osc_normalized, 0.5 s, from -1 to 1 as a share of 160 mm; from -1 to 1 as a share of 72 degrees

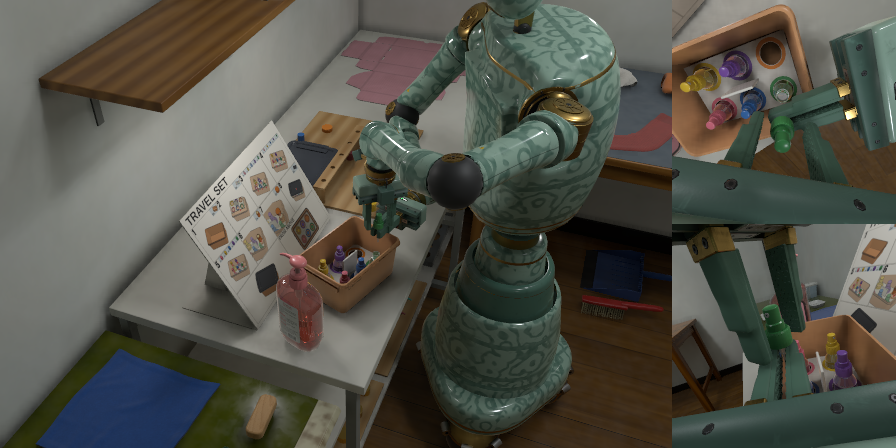R 403 151 912, 71 71 0, 71 -71 -1, 6. L 401 149 938, 1 2 -100, -99 -16 -2, 42. Base. Camera 646 1317 1898, -10 -77 -63, -99 14 -2

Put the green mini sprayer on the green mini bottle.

[0.000, 0.000, 0.000, 0.000, 0.000, 0.000, 1.00, 0.003, 0.001, -0.002, -0.007, -0.001, 0.000, 1.00, 0.000, 0.000, 0.000]
